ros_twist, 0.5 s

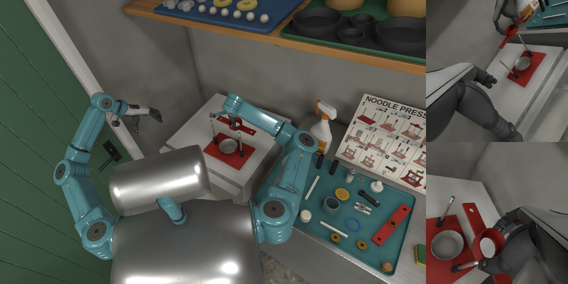R 576 -182 197, -1 0 -100, 98 -18 -1, 57, tips 16 11 125, 24 82 125, 6 82 125. L 552 198 271, 0 0 -100, -50 86 0, 96, tips 15 12 123, 21 -106 124, 4 -106 125. Base. Camera -199 -162 986, 65 8 -76, -5 -99 -15

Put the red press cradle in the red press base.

right_twist: {linear: {x: 0.068, y: 0.090, z: -0.048}, angular: {x: 0.00, y: 0.00, z: 0.00}}
right_gripper: {position: 0.042}
right_thumb: {thumb_x: -0.003, thumb_y: 0.001, thumb_z: -0.002}
right_index: {index_x: 0.000, index_y: 0.000, index_z: 0.000}
right_middle: {middle_x: 0.000, middle_y: 0.000, middle_z: 0.000}
left_twist: {linear: {x: 0.000, y: 0.000, z: 0.000}, angular: {x: 0.00, y: 0.00, z: 0.00}}
left_gripper: {position: 0.096}
left_thumb: {thumb_x: 0.000, thumb_y: 0.000, thumb_z: 0.000}
left_index: {index_x: 0.000, index_y: 0.000, index_z: 0.000}
left_middle: {middle_x: 0.000, middle_y: 0.000, middle_z: 0.000}
cmd_vel: {linear: {x: 0.000, y: 0.000}, angular: {z: 0.000}}
